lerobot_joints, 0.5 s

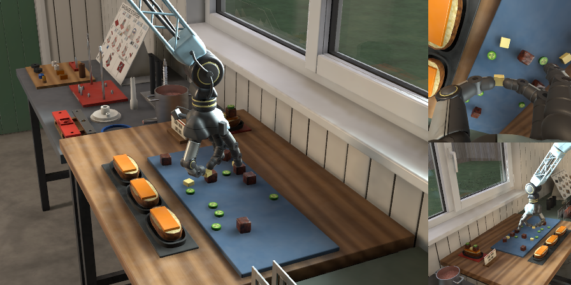R joints 1 50 -6 92 8 36 -33, 791 -57 82, 3 1 -100, 93 37 3, 14, tips 0 -21 158, 30 98 175, 0 16 160, -30 97 176. Torso joints 574. Base. Camera 126 -1288 800, 44 79 -42, 87 -49 0
{"j1.pos": 0.7, "j2.pos": 50.5, "j3.pos": -5.7, "j4.pos": 92.4, "j5.pos": 8.4, "j6.pos": 35.9, "j7.pos": -32.8, "grip.pos": 9, "thumb_x.pos": 0.0, "thumb_y.pos": -20.8, "thumb_z.pos": 157.9, "index_x.pos": 30.3, "index_y.pos": 97.8, "index_z.pos": 174.8, "middle_x.pos": 0.0, "middle_y.pos": 16.2, "middle_z.pos": 159.6, "ring_x.pos": -30.3, "ring_y.pos": 97.3, "ring_z.pos": 175.6, "t1.pos": 573.9, "forward.pos": 0.0, "left.pos": 0.0, "turn_left.pos": 0.0}

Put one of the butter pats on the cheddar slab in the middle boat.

{"j1.pos": -7.1, "j2.pos": 43.2, "j3.pos": -10.3, "j4.pos": 111.3, "j5.pos": 16.1, "j6.pos": 25.4, "j7.pos": -17.3, "grip.pos": 0, "thumb_x.pos": 0.0, "thumb_y.pos": -17.0, "thumb_z.pos": 156.1, "index_x.pos": 30.3, "index_y.pos": 94.6, "index_z.pos": 176.0, "middle_x.pos": 0.0, "middle_y.pos": 10.5, "middle_z.pos": 157.0, "ring_x.pos": -30.3, "ring_y.pos": 95.2, "ring_z.pos": 175.6, "t1.pos": 573.6, "forward.pos": -0.1, "left.pos": 0.0, "turn_left.pos": 0.0}
